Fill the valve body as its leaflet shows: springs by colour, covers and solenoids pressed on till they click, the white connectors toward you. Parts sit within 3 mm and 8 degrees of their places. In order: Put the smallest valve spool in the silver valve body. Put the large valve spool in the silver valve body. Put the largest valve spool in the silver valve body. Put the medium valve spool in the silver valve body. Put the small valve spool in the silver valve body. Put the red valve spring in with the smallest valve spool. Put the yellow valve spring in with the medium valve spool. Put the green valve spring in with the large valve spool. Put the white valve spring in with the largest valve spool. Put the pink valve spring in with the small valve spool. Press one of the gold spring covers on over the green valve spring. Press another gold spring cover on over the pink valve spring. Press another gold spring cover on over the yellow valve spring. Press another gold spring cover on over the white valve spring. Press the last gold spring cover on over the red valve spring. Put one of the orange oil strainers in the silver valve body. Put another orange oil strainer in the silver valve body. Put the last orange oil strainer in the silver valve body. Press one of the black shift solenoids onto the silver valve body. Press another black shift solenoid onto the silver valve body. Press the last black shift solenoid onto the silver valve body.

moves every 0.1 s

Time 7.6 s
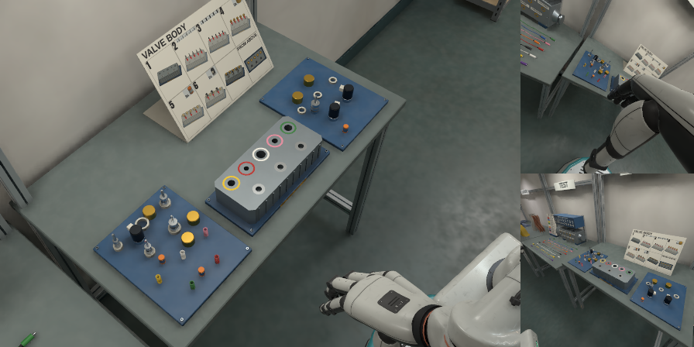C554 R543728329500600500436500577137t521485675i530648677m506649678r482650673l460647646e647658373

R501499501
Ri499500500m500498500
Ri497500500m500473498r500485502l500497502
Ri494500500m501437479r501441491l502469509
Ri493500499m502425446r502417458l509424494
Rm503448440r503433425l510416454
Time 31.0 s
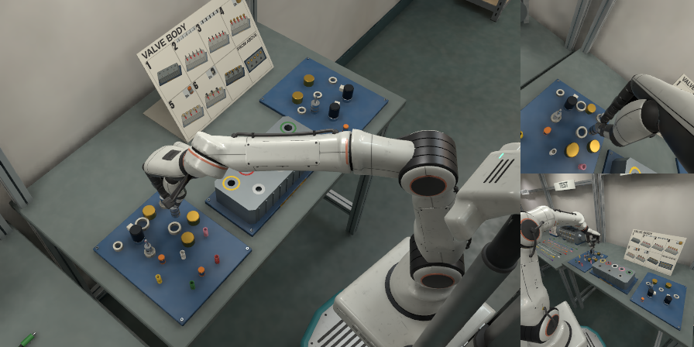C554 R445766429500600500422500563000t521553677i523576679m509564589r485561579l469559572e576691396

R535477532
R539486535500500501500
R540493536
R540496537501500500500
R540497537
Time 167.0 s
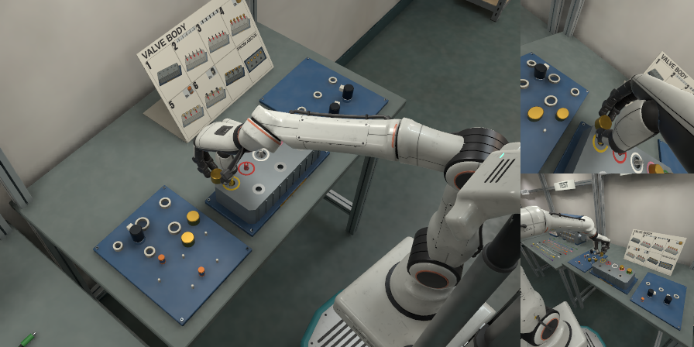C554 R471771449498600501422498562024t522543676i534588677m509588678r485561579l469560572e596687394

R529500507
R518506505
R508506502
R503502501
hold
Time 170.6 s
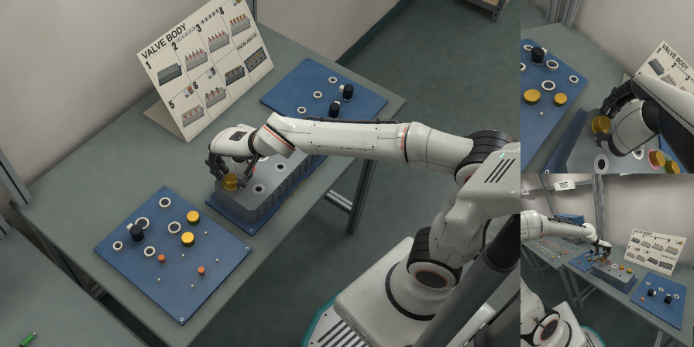C554 R479778451499600502422498563044t521534676i535598678m509600678r485559583l469558575e600687393

Ri499503500m500502500r500500506l501499505
Rr500499504
Rr500500503l501500502
R500494499i500501500r500500503l500500502
R498485498r500500503l500500502
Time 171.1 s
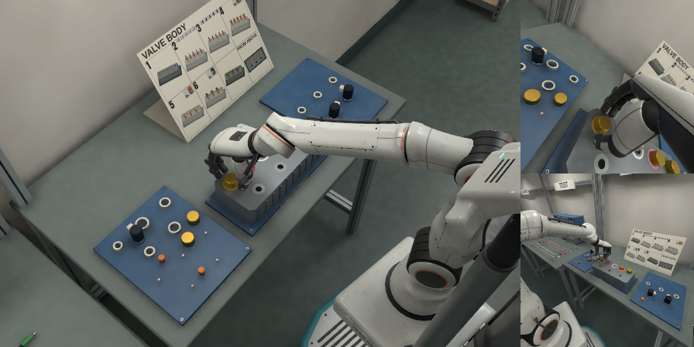C554 R479778451499600502422498563050t521531677i534601678m509602678r486558590l469556581e600687393

R489485492r500500503l500500502
R476496482500498500500r500499502l501500502
R465508475500496499500
R460514472499496499500l501499501
R463519474499496500500
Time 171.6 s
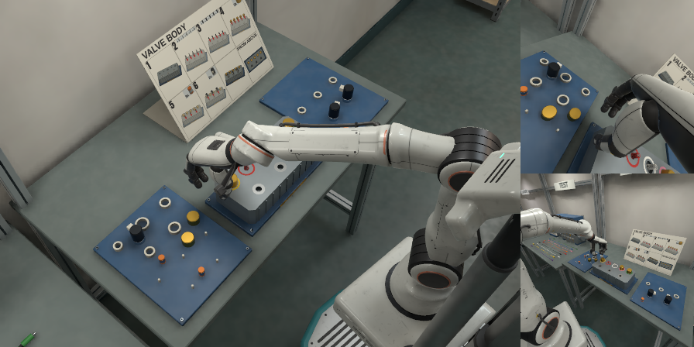C554 R465777441500600502419499559050t521531677i534602678m509602678r486557594l470556584e591688395

R468524477499496501500
R477526483
R488523491499499502500
R496516496499499502500
R500507499
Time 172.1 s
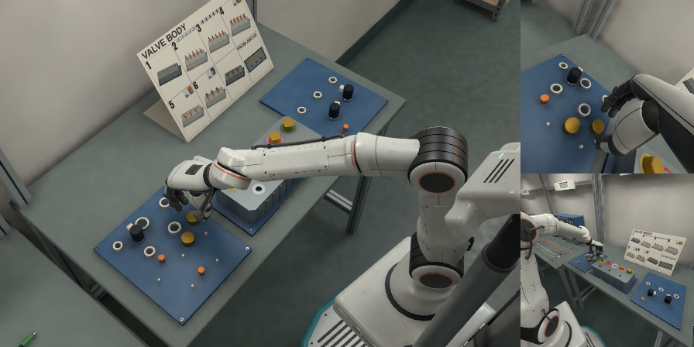C554 R454789433500600501417500556050t521531677i534602678m509602678r486557594l470555584e579690397

hold
hold
hold
R502505500
R502510500
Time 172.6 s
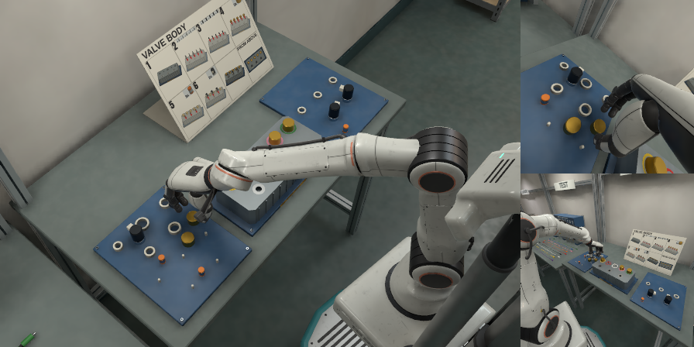C554 R454790433499600501417499556050t521531677i534602678m509602678r486557594l470555584e579690397

R501513500
R501511500500500500500
R501509500
R501506501
R501503501
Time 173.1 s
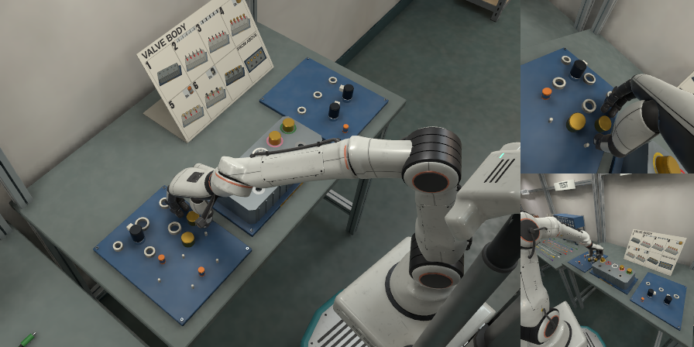C554 R454796433499600500417499556050t521531677i534602678m509602678r486557594l470555584e577690398

hold
hold
Rt500504500i500497500m500498500
Rt500506500i500495500m500495500
Rt500506500i500495500
Rt500505500i500495500m500495500
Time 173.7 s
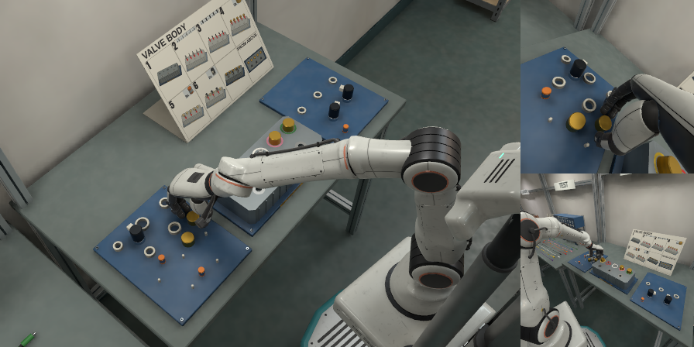C554 R454797433499600500417499556040t522536677i534597678m509598678r486557594l470555584e577690398

Rt500505500i500495500m500495500
Rt500505500i500495500m500495500
Rt500505500i500495500m500495500
Rt500505500i500495500m500495500
Rt500501500i500499500m500499500
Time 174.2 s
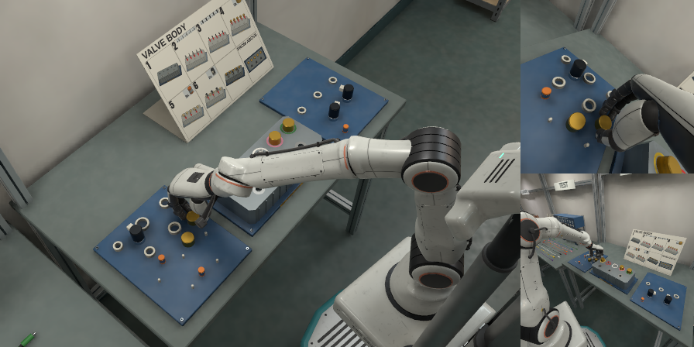C554 R454796433499600500417499556028t522542677i534590678m509591678r486557594l470555584e577690398

Rt501512496i499495498m500495498r500500498l500501498
R502499499t502524492i498490496m499490495r500500496l501500496
R502492500t503531489i498485495m499486494r500500496l501501496
R501484500t502529490r500500496l501501496
R501479500t502529490r500500496l501501496
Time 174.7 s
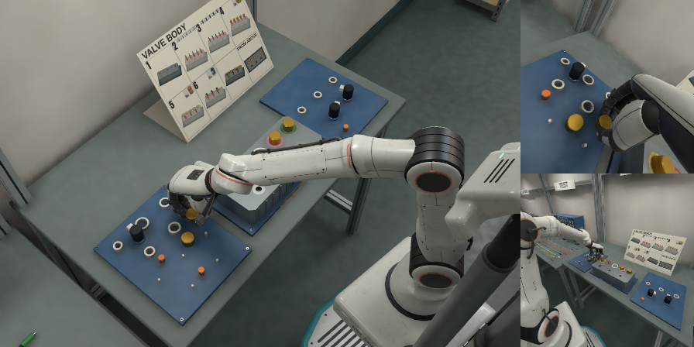C554 R454793433499600500417499556024t522545676i534590678m508590677r486557588l470557579e578690397

R501479500i497485495r500501496
R501486500r500501496l500501497
Rr500501496l500501497
hold
Rr500501497l500501497
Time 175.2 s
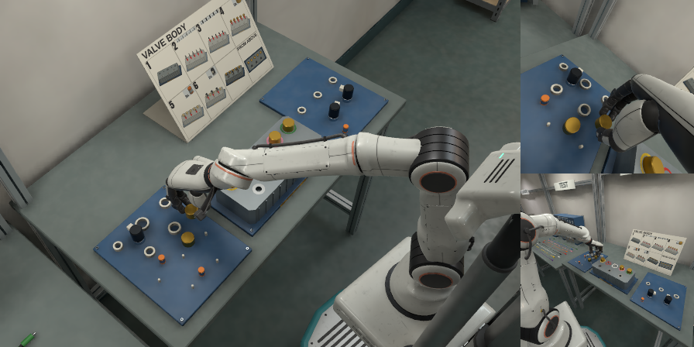C554 R454788433499600500417499556024t522545676i534590678m508590677r486558583l470558574e580690397

R501496500
R502486501r499502498l500501498
R504473503
R509462507500501500500
R516458513500502500500r500502499
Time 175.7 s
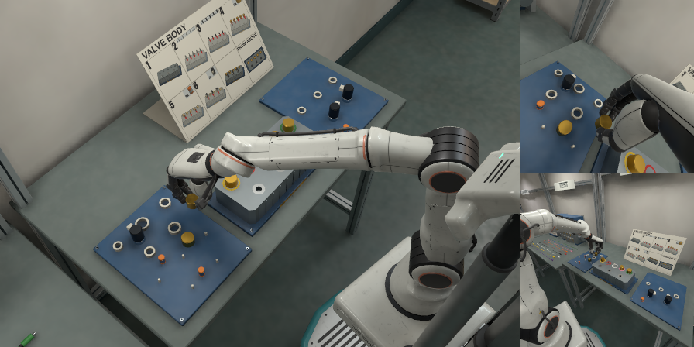C554 R457776435499600501418499557024t522545676i534590678m508590677r486560580l469559572e584689396

R524464521500502500500
R532474528500502500500
R537486532500502500500
R539494534500502500500
R539498535500502500500
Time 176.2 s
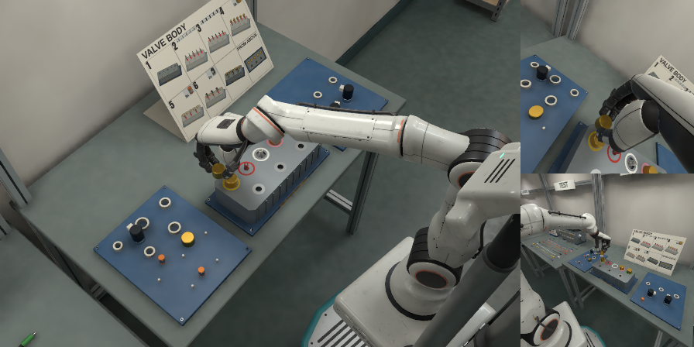C554 R474766451498600500420498559024t522545676i534590678m508590677r486561580l469559572e597687394

R539500535501502500500
R540501536501502500500
R539502535501502500500
R537504532501502500500
R533507529
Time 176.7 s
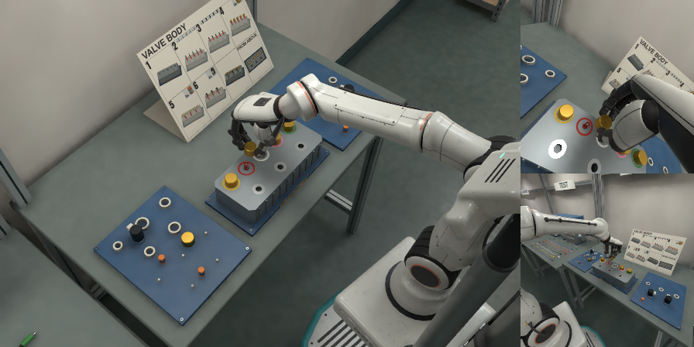C554 R494768470496600501422496562024t522545676i534590678m508590677r486561580l469559572e605687389

R524510521500501499500
R514512512500501499500
R506508505
hold
hold
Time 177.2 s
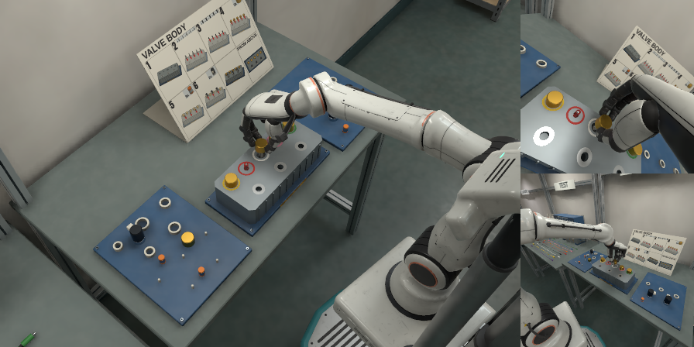C554 R500772475497600501422497563024t522545676i534590678m508590677r486561580l469559572e605687389

hold
R500504500501500499500
R500510499502500499500
R500513499
R501510500
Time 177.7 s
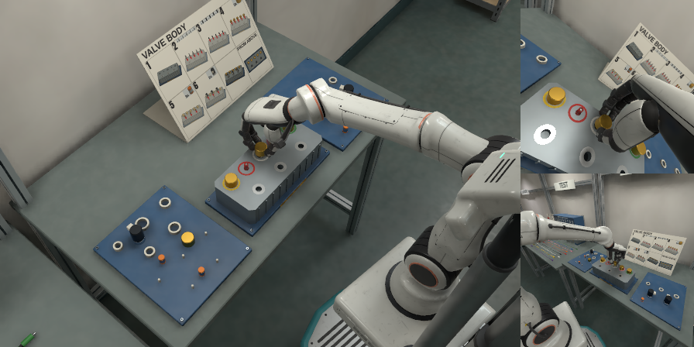C554 R499776475498600503422497562024t522545676i534590678m508590677r486561580l469559572e604687390

R501508500
R501507500
R501505500500500501500
R501504500
hold
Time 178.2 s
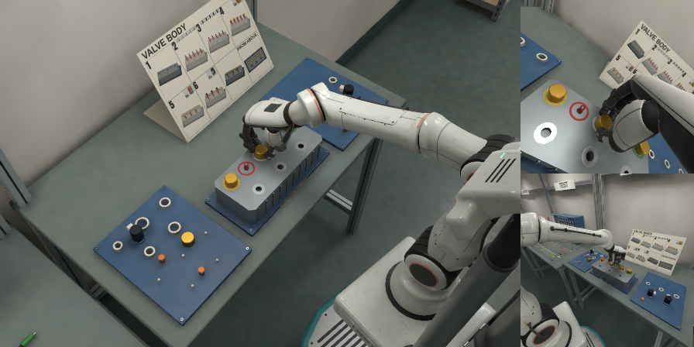C554 R499779475497600503422496562024t521545676i534590678m508590677r486561580l469559572e604687390

hold
R501500500
R501497500
R500496500
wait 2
Rt501514496i499492498m500493497
Rt500501500i500500501m500499500
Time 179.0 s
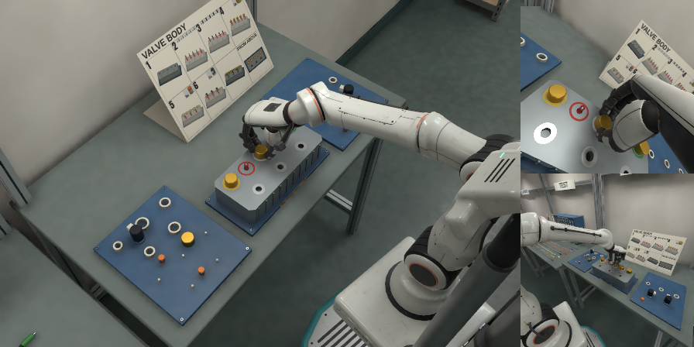C554 R499779475498600503422497563025t521544676i534590678m508590677r486561580l469559572e604687390

Rt500499500i500501500m500501500
Rt500499500i500502500m500502500
R501499499t500499499i500502499m500502499
Rt500499500i500503500m500502500
Rt500491500i500508500m500509500r500497504l501498505
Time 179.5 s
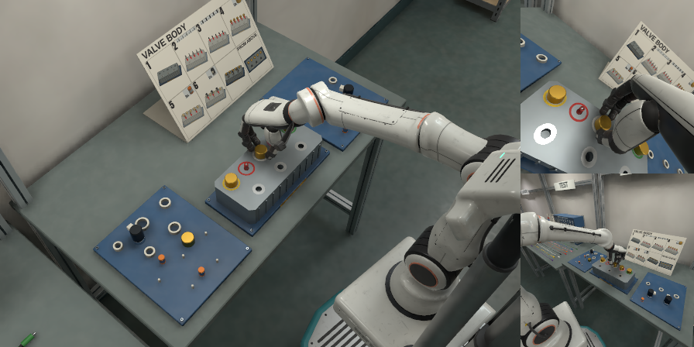C554 R499778475497600503422496562032t521541676i534594678m508594678r486561580l469559572e604687390

Ri500506500m501508500r500495505l500498504
Ri500504500m501505500r500500507l501498508
Rr500499505l500499505
R501496500
R501490500r500500503l500500502
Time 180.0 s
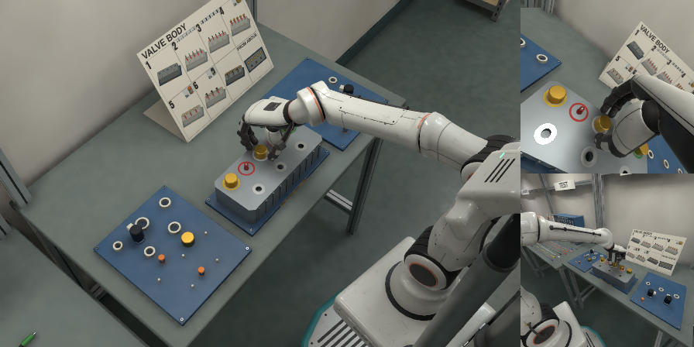C554 R499777475497600503422496562046t521533676i534600678m509601678r486557588l469556580e604687390

R501484500r500500503l501500502
R501481500r500500503l501500502
R501485500r500500503l501500502
R501492500r500500503
Rl500499502
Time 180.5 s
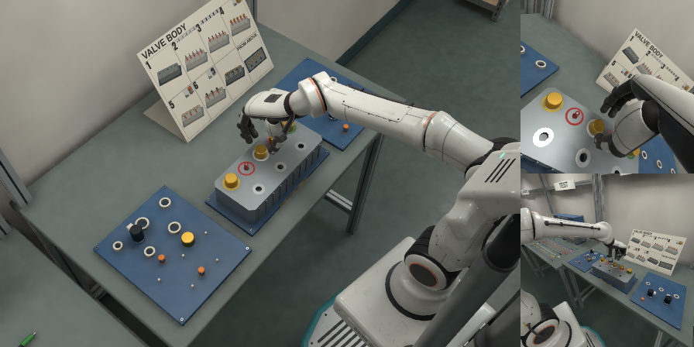C554 R499770475497600503422496563046t521533676i534600678m509601678r486557593l470556584e605687388

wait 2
Rt500498501i499503501m500499500
Rt500488502i497515503m499488495l501500500
Rt500472502i495532502m498466467
Rt501463499i494539498m499466446
Rt501466497i492531496m500481447
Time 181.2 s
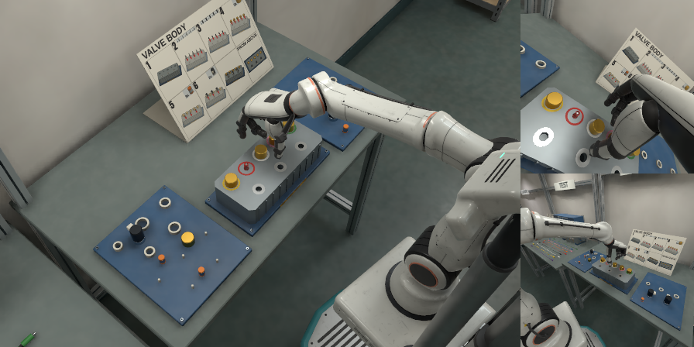C554 R499770475497600503422496563074t521505679i529633680m507566642r486557594l470555585e605687389

Rt500479497i492515496m501498468
Ri495505498m501499485
Rm501499492
Rt500499500
hold
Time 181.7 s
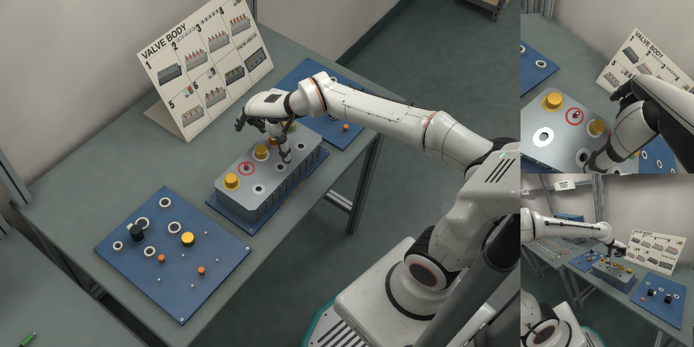C554 R499770475497600503422496563100t521484675i521649676m509562606r486557594l470555585e605687389

hold
R496494494500498500500t500508502i500491502
R490490487500495500500t500512502i500485502
R483491479500489500500t500511501i500484501
R478496474499484500500t500511500i500488500
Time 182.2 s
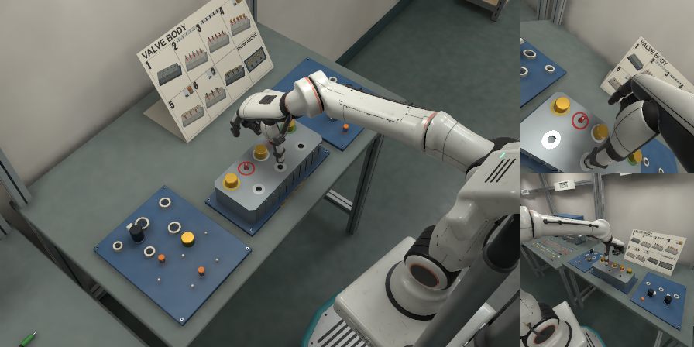C554 R495768470497600503417496556081t521496677i521633678m509562606r486557594l470555585e605687389

R476500473499482500500t500509500i500489500
R478502474499482500500t500510500i500488500
R480502475499482500500t500510500i500488500
R481502477499482501500t500510500i500488500
R482502478499482501500t500509500i500488500
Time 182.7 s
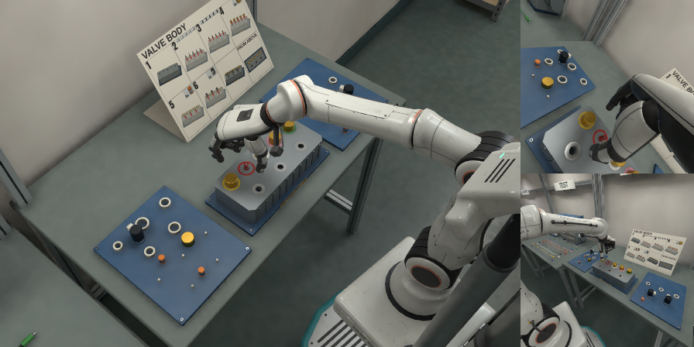C554 R483768455498600502403498525056t521511677i521614678m509562606r486557594l470555585e601687392

R482503478499482500500t500509500i500489500
R482502479498482500500t500509500i500495500
R483502479498482501500t500510500i500497500
R483503480499482501500t500510500
R484502480499482500500t500505499i500491499m500500499r500500499l500500499
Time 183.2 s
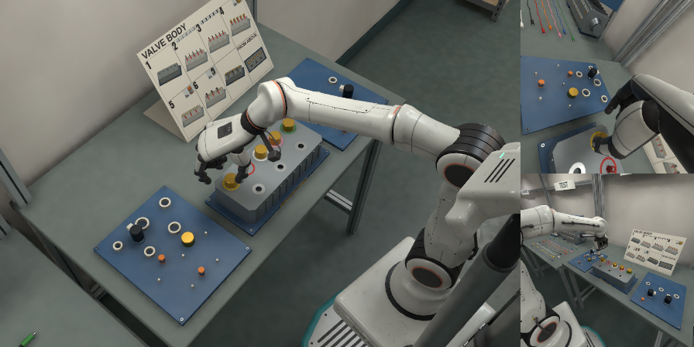C554 R473770444499600502400499490035t521526677i522604678m509562605r486557594l470555585e593687397

R484502479499482500500i500499500m500499500r499500500l500501500
R483502479499482501500t500501500l500501500
R482503479499482500500m500500501l500500501
R483503479499482500500l500499500
R482505478499482500500r501500500
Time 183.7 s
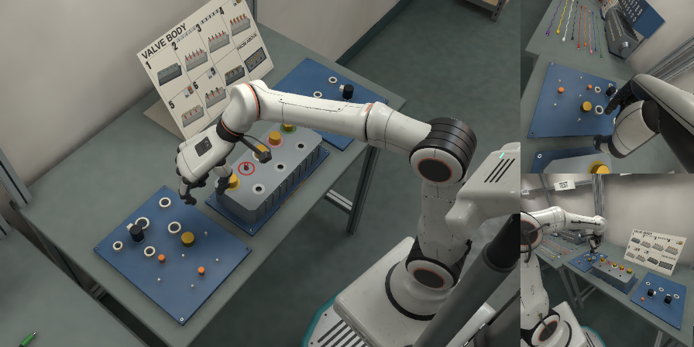C554 R464772432499600501410500457032t521529677i522603678m509562606r485557594l469555585e582690403

R482507478499482500500l501500500
R481511477499482500500
R482516478499482500500
R485523480499483500500
R488529484499484500500
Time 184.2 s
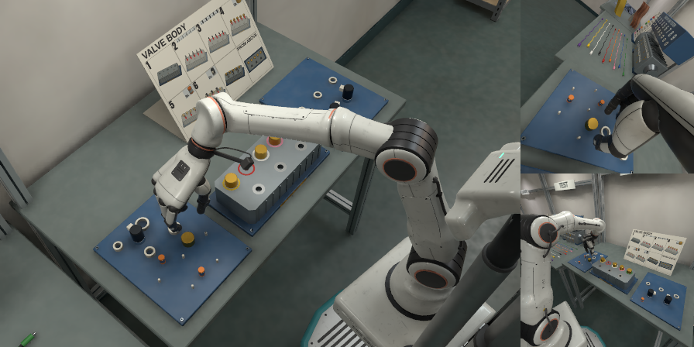C554 R454780420500600501430501429032t521529677i522603678m509562606r486557594l470555585e566695407

R493527491499490501500
R498522497499495501500
R501511499
hold
R501498500
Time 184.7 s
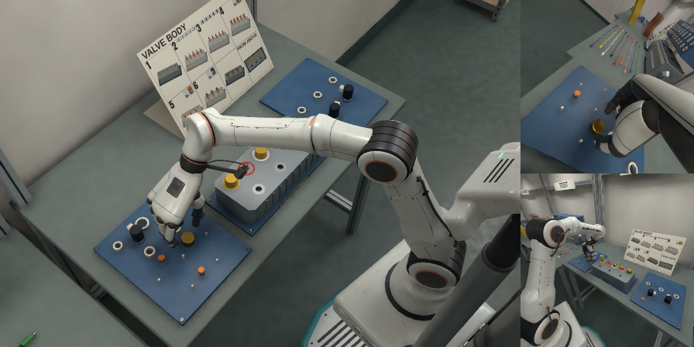C554 R451790417500600500438500422032t521530677i522603678m509562606r486557594l470555585e560699409

hold
R502500500
R502504500
R502509501
R502512501
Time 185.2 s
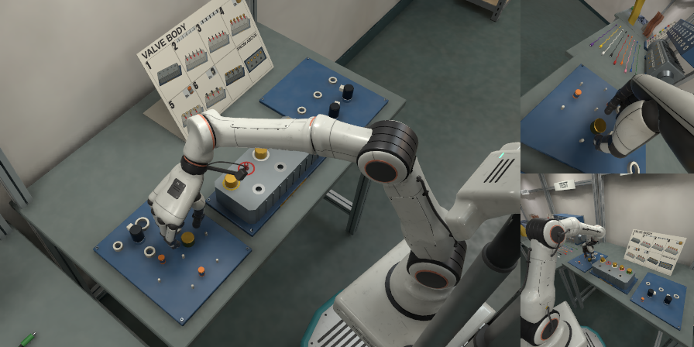C554 R451792417500600500438500422032t521530677i522603678m509562606r486557594l470555585e560699409

R501512500
R501510499
R501506500
R502502500
hold
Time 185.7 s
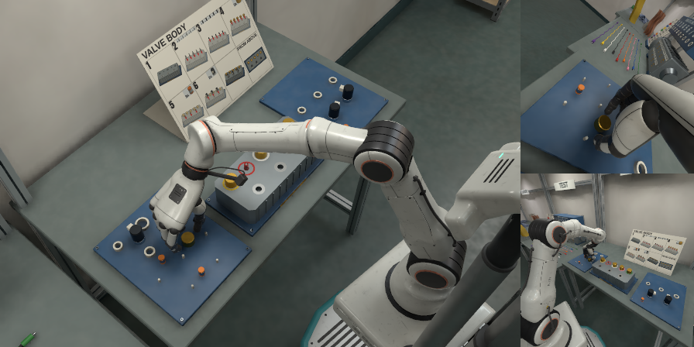C554 R451797417500600500438500422032t521530677i522603678m509562606r486557594l470555585e559700410

hold
hold
Rt500504500i500497500
Rt500506500i500495500
Ri500495500
Rt500505500i499495500
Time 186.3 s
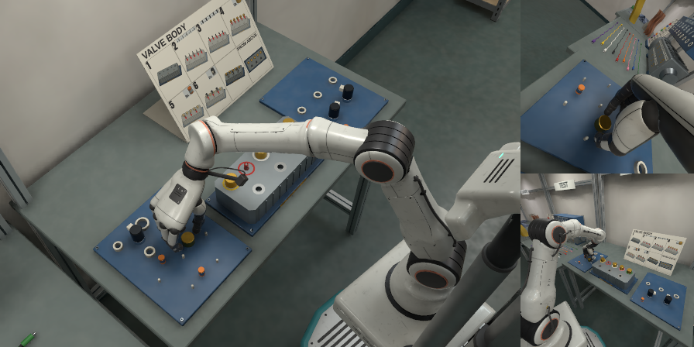C554 R451797417500600500438500422025t521534677i522599678m509562606r486557594l470555585e559700409

Rt500504500i499495500
Rt500504500i500494500
Rt500505500i500494500
Rt500505500i501494500
R501499500t500501499i500498499
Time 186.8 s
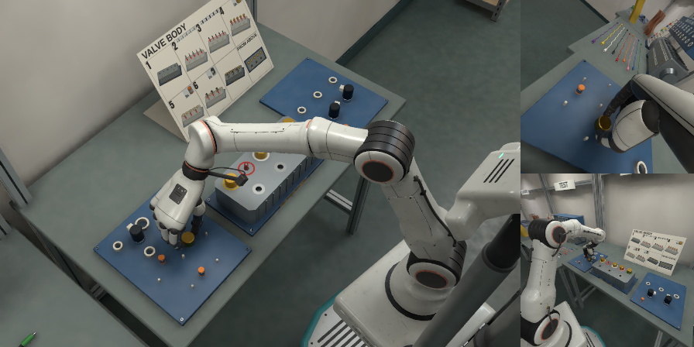C554 R451797417500600500438500422016t522540677i522592679m509562606r486557594l470555585e559700409

Rt501511497i502487496m500500498r500500498l500500498
R501499500t502523493i503477492m500499495r500500496l500500496
Rt503532490i505470489r500500496l501500496
Rm500500495r500500496l501501496
Rm500500495r500500496l501501496
R501497500m500500496r499500496
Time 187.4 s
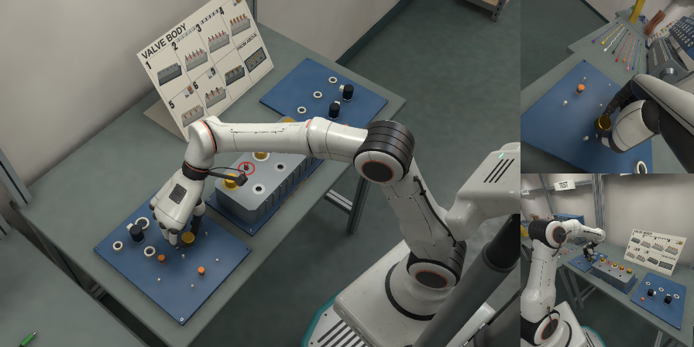C554 R451797417500600500438500422013t522542676i523590678m509561599r486557589l470556579e559700410

R501491500m500500496r499501496l500501497
R501485500m500500496r500501496l500501497
R502480500t503530490m500500496r500501496l500501497
R502480500m500500496r500501496l500501497
R501486500
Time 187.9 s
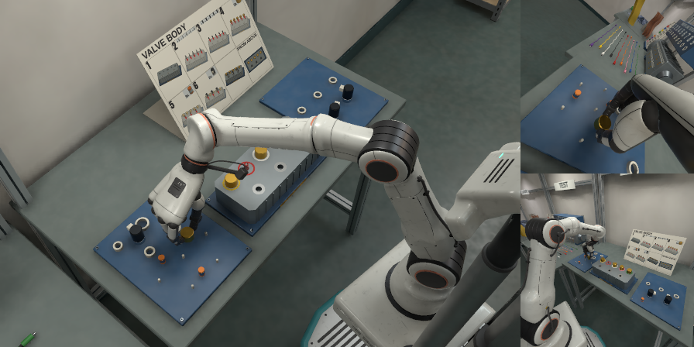C554 R452789417499600500438500422013t522542676i523590678m509561592r486558582l469558574e561698409

Rm500502498r499502498l500501498
hold
hold
R505488504500505500500m500501499r500502499
R509478509500510500500
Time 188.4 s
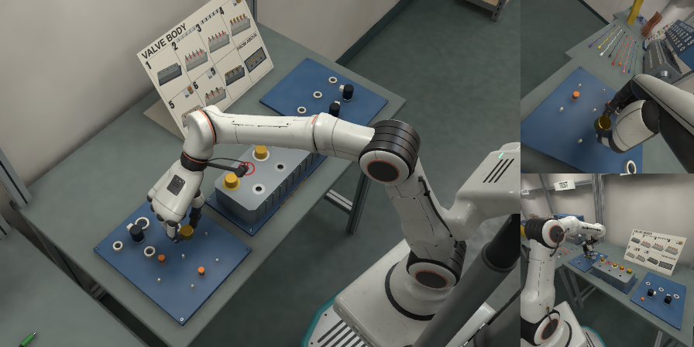C554 R452787418500600500435500424014t522542676i523590678m509564590r486560579l469559572e562698408

R514475514500514500500
R516480517500516500500
R517484518500517500500
R516487518501517500500
R515489516501517500500
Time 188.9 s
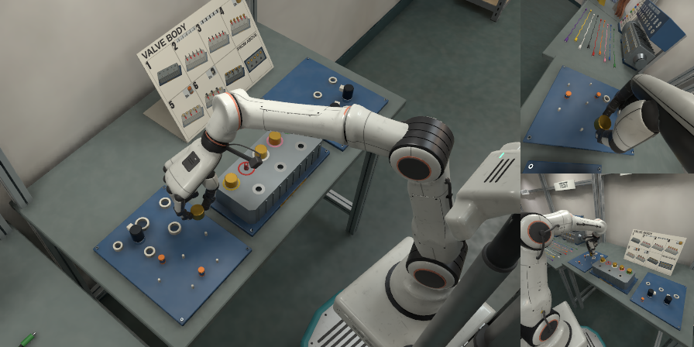C554 R459778426500600500417500444014t522542676i523590678m509564589r486561579l469559572e575692405

R516489516501518500500
R516490516501517500500
R515491516501517500500
R514492516500517500500
R514492516500517500500
